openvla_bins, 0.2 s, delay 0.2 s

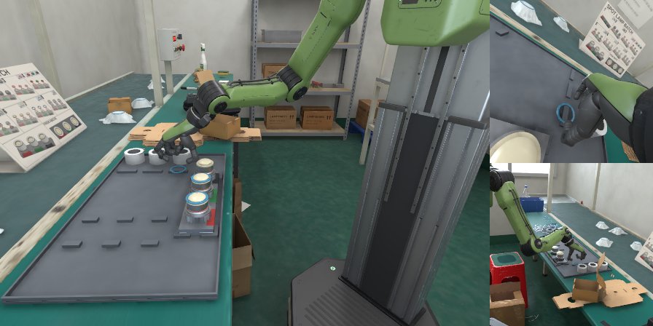R -194 0 825, -4 89 46, -99 -9 10, 32, tips 15 14 108, 16 79 109, 6 43 74, -10 40 66. Base. Camera 1150, 1 -90 -43

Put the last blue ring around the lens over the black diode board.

128 130 129 127 129 128 86 128 128 128 128 128 128 128 128 128 128 128 128 128 128 128
